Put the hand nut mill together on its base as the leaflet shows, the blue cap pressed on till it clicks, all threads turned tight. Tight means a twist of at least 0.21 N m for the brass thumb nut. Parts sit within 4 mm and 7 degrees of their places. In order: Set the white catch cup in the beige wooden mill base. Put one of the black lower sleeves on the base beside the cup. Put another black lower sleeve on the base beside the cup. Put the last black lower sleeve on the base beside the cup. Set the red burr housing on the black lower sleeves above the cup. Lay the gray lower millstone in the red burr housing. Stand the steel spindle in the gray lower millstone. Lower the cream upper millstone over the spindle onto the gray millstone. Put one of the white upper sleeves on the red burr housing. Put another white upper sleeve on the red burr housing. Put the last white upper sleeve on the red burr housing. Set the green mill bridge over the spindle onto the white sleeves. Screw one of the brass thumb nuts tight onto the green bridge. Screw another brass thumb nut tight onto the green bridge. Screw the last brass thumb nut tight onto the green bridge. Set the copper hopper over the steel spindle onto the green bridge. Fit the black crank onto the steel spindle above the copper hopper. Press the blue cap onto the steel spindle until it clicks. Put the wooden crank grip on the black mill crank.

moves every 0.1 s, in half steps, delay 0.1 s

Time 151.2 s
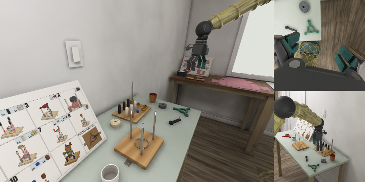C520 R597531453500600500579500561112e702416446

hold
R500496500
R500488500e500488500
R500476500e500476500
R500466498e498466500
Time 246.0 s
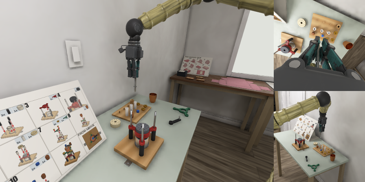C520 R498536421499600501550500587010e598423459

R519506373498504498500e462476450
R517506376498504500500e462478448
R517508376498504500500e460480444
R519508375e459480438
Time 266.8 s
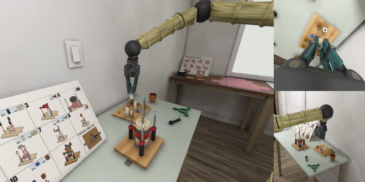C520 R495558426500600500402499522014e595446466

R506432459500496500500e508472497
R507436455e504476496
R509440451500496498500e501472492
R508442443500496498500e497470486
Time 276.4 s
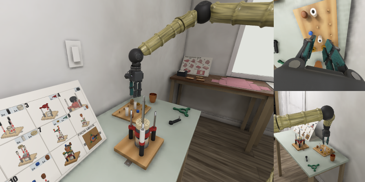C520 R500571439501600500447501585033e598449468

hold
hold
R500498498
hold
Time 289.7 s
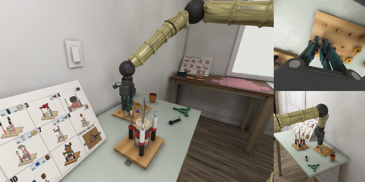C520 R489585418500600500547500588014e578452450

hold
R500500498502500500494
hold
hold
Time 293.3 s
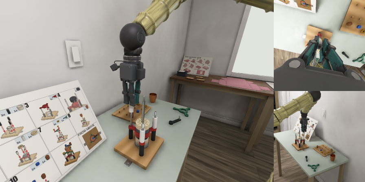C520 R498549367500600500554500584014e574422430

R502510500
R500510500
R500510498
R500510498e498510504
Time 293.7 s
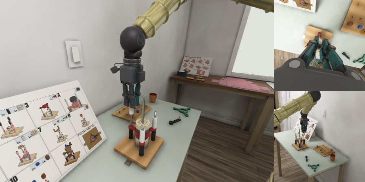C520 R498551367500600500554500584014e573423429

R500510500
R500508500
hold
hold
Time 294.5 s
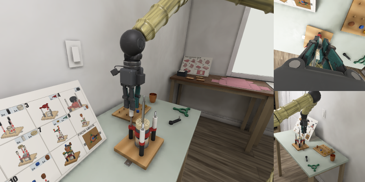C520 R498553367500600500554500584014e572425429

R500538500
R500550500e485528496
R500550500e486530498
R500540500
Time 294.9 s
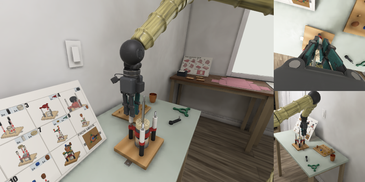C520 R498562367500600500554500584014e570429428

R502522500
R502508500
hold
hold
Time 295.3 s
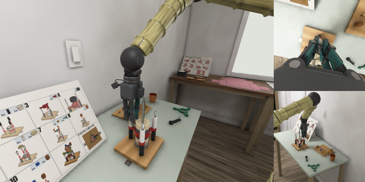C520 R498567367500600500554500584014e568432427

hold
R500500498500500500513
hold
hold
hold
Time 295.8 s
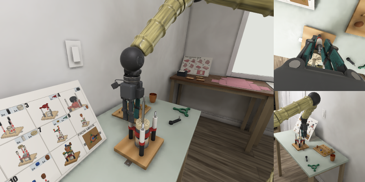C520 R498567367500600500554500584027e568433427

R502496500
R502480500
R500462500
R502446502e520474514
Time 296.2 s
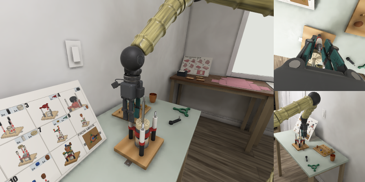C520 R498565367500600500554500584027e569431427

R507438507e526470521
R511444513e527470523
R516452516
R520460522
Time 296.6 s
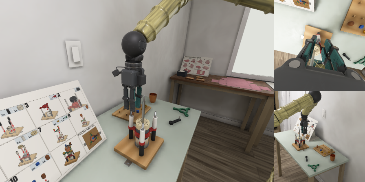C520 R499553369500600500554500584027e574425431

R525466526
R530476533500498500500
R536484540e536490540
R539492544e539494544
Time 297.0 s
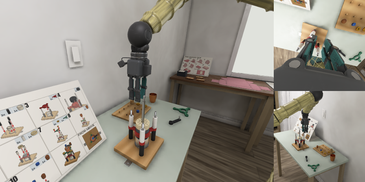C520 R505546375499600500553500585027e581419438

R543500548500500500503e539496544
R548508551500498500500e543498548
R552514557e545504549
R559522564500498498500e548508551
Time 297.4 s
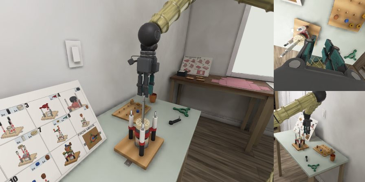C520 R514546386499600500553501585030e590418448

R562530570502498498504e550512555
R566538573502496500500e554518557
R571546577500496500503e561524560
R573548581e565526559
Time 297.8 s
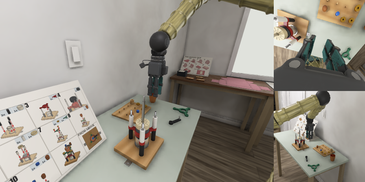C520 R527552401499600500551500586034e601421461

R573550583502496498500e567532559
R573552581e571536559
R575552581502498500500e574538556
R573550583502496500500e578538554
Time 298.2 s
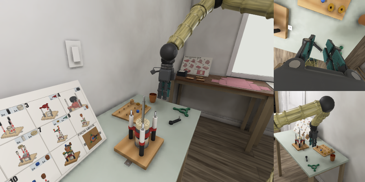C520 R543564419500600500549500587037e617428475

R575552581e580542550
R573552579e585544547
R568550575500498500500
R557546564
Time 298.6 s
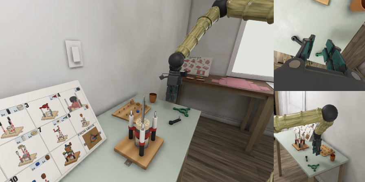C520 R560575437500600500547501588037e635438487

R543544548
R523538528e511520507
R509528511e496516502
R504514502e492508499
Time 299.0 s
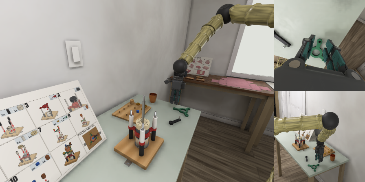C520 R569585448499600499546501589037e646445491

R502504500502500500500e498502500
hold
hold
hold
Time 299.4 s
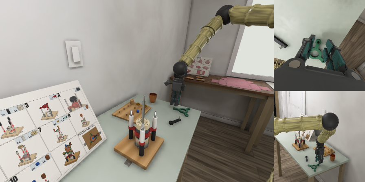C520 R570587449500600500546500589037e645446492

R500498498
R502508496
R505526491
R507540491e475518497
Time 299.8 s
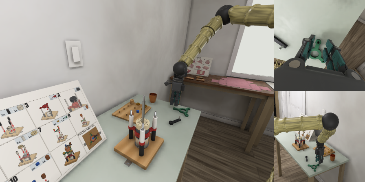C520 R570588448500600500546500589037e644447491

R506542495e475520497
R502530500e484516498
Re496508500
R502500498
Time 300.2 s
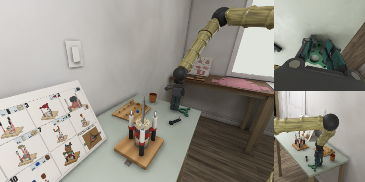C520 R570597448500600500546500589037e639450491

hold
hold
R500498498500500500473
hold
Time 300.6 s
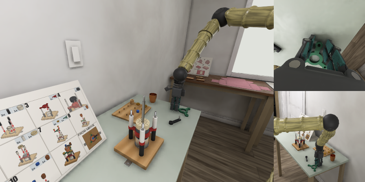C520 R571597448500600500546500589037e639450491

hold
hold
hold
hold
R500480498
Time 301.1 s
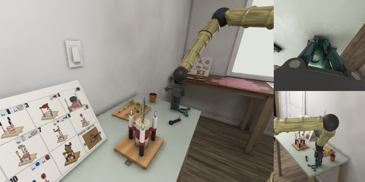C520 R571597447500600500546500589018e639450491

R498458498
R497436494e535478504
R495424492e532466501
R491420487e522460496
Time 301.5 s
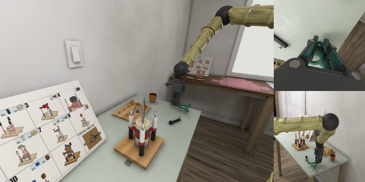C520 R570586447499600500546501589018e645447492

R484420484e513454493
R482422480e505454489
R477424476e499458488
R475428471500502498500e493462487
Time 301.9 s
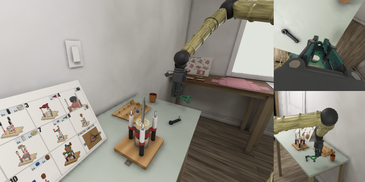C520 R567569443499600500546500589018e649438490

R472430467e486464485
R468432463e482462484
R461434458500502500500e474462481
R459436452e465462476
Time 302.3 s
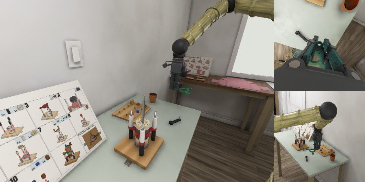C520 R560554436500600500547500588018e646429487

R454436449e461460472
R450438445498502500500e454458467
R447440441e450458463
R445442437500502500500e445458458
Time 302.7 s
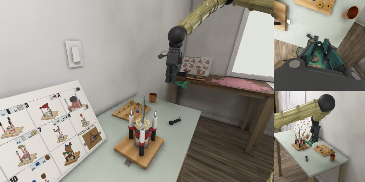C520 R550540425500600500549500587018e637420480

R441446436e441460454
R436448430500502500500e436462448
R432448425498502502500e436464444
R431452423498502502500e436468443
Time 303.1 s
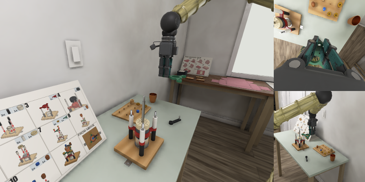C520 R536529410500600501550499587018e623411469

R434456427e438472442
R438462430500502500500e442478444
R443468436e446484445
R445478441498502500500e451490451
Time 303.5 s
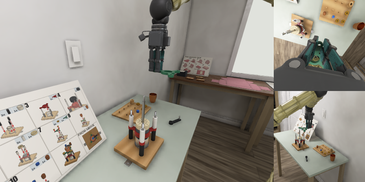C520 R522520394500600501551499586018e609404456

R450484443e453494453
R452492447500502502500e455498455
R455500451500502502500
R459506454
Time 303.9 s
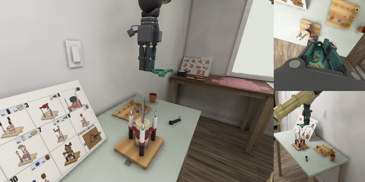C520 R511517382500600501553499585018e598402444

R463514458
R468522463
R470530467500502500500e461520472
R475538473
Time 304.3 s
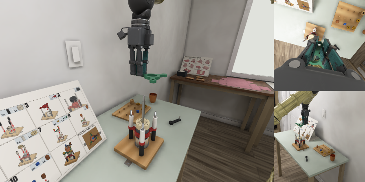C520 R503521373500600501553499585018e589404435

R477546476
R484556482
R488560485e470532485
R493562491e473536491
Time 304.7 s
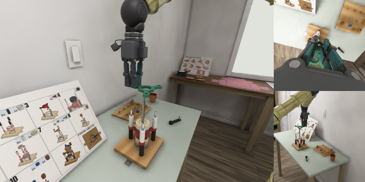C520 R499532368500600501553499584018e581409429

R497564494e475534491
R498560498
R500552498
R502544498
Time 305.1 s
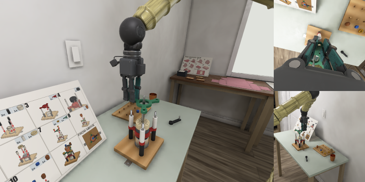C520 R498546367500600501553499585018e575417426

R502534498
R500520500
hold
hold
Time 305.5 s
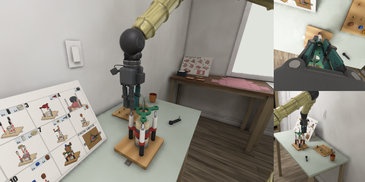C520 R497552367500600501553499585018e572420424

hold
R502500498
R500506500e499508506
R500510502
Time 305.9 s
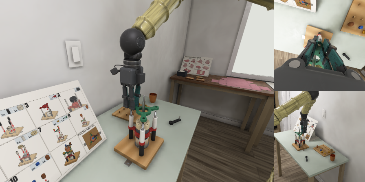C520 R498553367500600501553499585018e572420424

R500510502498500500500
R500510500
R500508498
R502508498
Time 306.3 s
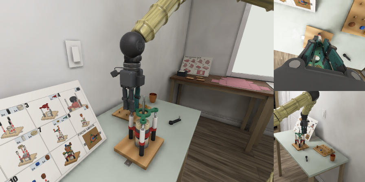C520 R497555368500600500553500585018e571422425

R502510500
R500510500
R500510500
R500510500
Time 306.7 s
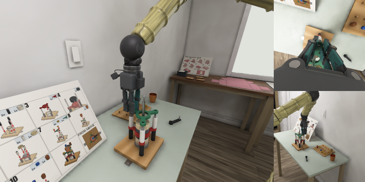C520 R498557367500600500554500584018e571423425

R500510500
R500508500
R500508500
R500510498
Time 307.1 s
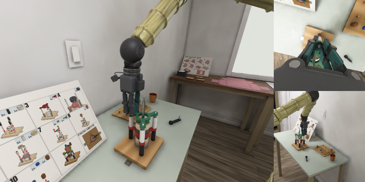C520 R498560368500600500553500585018e570424424

R500510498
R500514500
R500500500
hold
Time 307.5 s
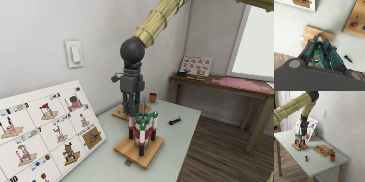C520 R498560368500600500553500585018e569425424

hold
hold
hold
hold
hold
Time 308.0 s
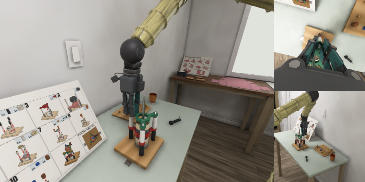C520 R497560368500600500553500585018e569424424

R500502498
R500504500
R500508498
R500510498500502500500
R500500500500500500500
R498500498500500500500
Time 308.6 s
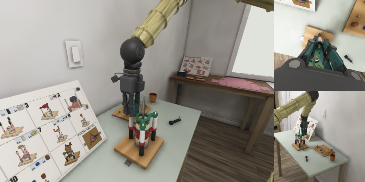C520 R498560368500600500554500584018e569424423

hold
hold
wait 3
R498504496
R496506496
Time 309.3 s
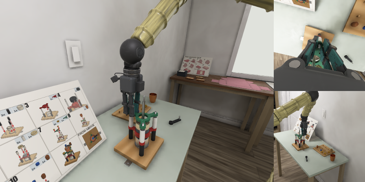C520 R497560367500600500554500584018e569424423

R496508496
R498508496500504502500
R498506496
R500504498500498502500
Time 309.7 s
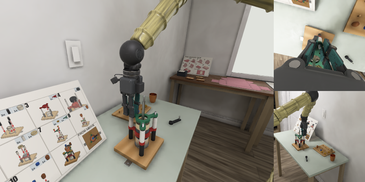C520 R497562367500600500555500584018e569425422

R500506498
R498506498500500500500
R498506498
hold
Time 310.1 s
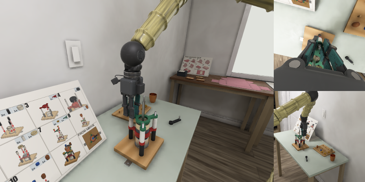C520 R498562367499600501554500584018e568425422

R498500500
R500500498500498500500
hold
hold
hold
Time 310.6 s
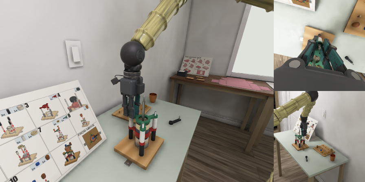C520 R498562367499600501553500585018e568424422

hold
R500500498500500500513
hold
hold
R500500500
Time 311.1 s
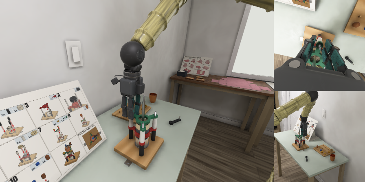C520 R497562367499600501553500585031e568424422

hold
R500488502
R500470502
R503456508
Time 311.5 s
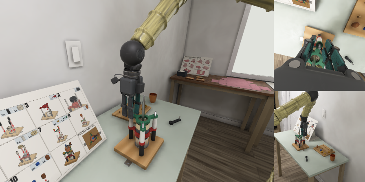C520 R497561367499600501553500585031e569424422

R504452516
R505458526500498500500e525482529
R504466534e526490535
R503476546500498500500
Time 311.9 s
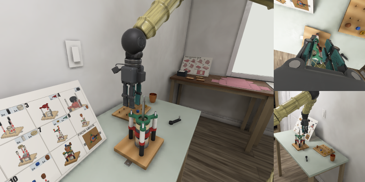C520 R498551372499600501553500585031e573419426

R504484552500498500500
R506494560500496498500
R509506567500496498503e525512548
R508516578500496500500e528520553
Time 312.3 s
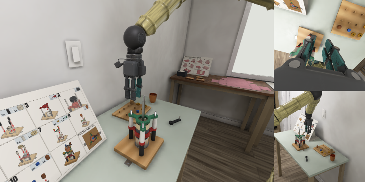C520 R499549384500600500551500586031e579418434

R507524588500494500506e528524553
R510532595500492500500e530530555
R511540601500492500503e530534555
R513546607500490500500e530538553
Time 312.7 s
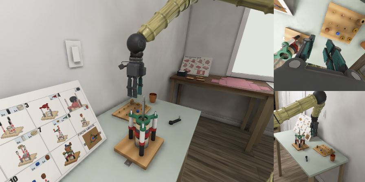C520 R501555404500600500546501589040e585423446

R512548609500490500500e530542551
R512550609502492500500e529546549
R511550607502492500500e529544545
R511548605500492500500e527544541
